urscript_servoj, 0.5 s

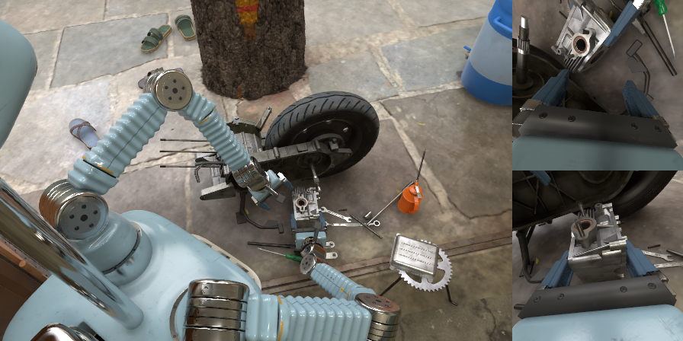R joints 58 94 30 97 111 32 -43, 546 -129 97, 76 56 -34, 60 -80 0, 84. L joints -5 70 14 106 54 -29 15, 527 -23 173, 37 -19 -91, -84 35 -42, 94. Torso joints 108. Camera -25 -406 1238, 45 38 -81, 57 -82 -6
servoj([1.0127, 1.6427, 0.5163, 1.6944, 1.9441, 0.5634, -0.7418]) # right
rq_move(27) # right
servoj([-0.0796, 1.2257, 0.2374, 1.8453, 0.9412, -0.4978, 0.2593]) # left
rq_move(0) # left
set_torso([0.108])

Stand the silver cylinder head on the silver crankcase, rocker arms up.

servoj([0.9697, 1.6180, 0.4690, 1.7214, 1.9498, 0.6118, -0.9068]) # right
rq_move(54) # right
